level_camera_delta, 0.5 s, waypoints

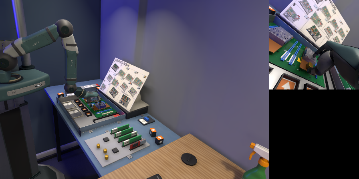R -217 652 1154, 28 95 14, 85 -31 43, 28, tips 10 16 124, 15 75 125, 6 43 75. Base. Camera 1548, 4 40 92, 100 -9 0

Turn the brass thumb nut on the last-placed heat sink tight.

R523483511500501500491t509510500i500500500m500500499 B500500501
